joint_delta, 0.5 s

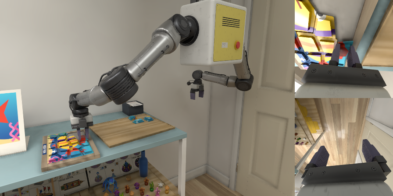R joints -8 38 -7 118 37 -101 22, 338 -356 940, 0 0 -100, 0 -100 0, 94. L joints -21 57 5 93 57 -75 -15, 307 578 905, 0 0 -100, -25 -97 0, 23. Torso joints 521. Base. Camera -565 892 1287, 75 -62 -23, -64 -77 -2

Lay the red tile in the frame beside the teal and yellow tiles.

L510491487485492509494496 B500500500
